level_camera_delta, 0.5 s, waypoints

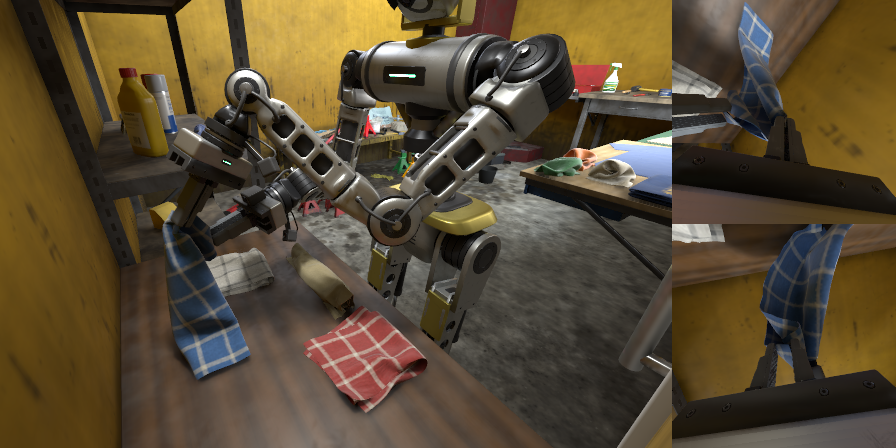R -225 282 505, -72 21 -66, 68 0 -73, 20. L -236 210 435, -52 79 -32, -38 -55 -74, 3. Base. Camera 1269, -1 46 89, 100 2 0

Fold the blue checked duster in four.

R502501501 L500500500500500500498 B500500500
